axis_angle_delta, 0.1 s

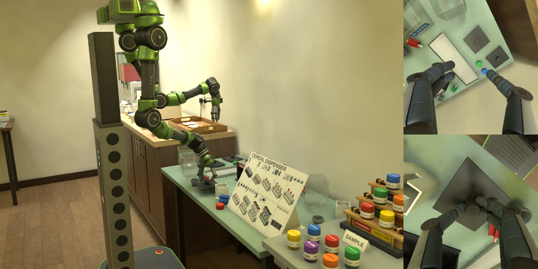R 362 -192 798, 0 0 -100, -60 80 0, 17, tips 0 -16 145, 12 17 146, -12 17 147. L 608 176 1069, 0 0 -100, 66 75 0, 57, tips 0 38 146, 12 -37 147, -12 -37 147. Base. Camera -429 -1952 1494, 39 89 -22, 91 -41 -4

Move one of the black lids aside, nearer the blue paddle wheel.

right position: -0.1 0.0 -0.4; gripper: 0.2; thumb: 0.0 1.4 -0.6; index: 0.0 -1.2 -0.4; middle: 0.0 -1.4 -0.5
left position: 0.0 0.0 0.0; gripper: 5.8; thumb: 0.0 0.0 0.1; index: 0.0 0.0 0.0; middle: 0.0 0.0 0.0
base: 0.0 0.0 0.0
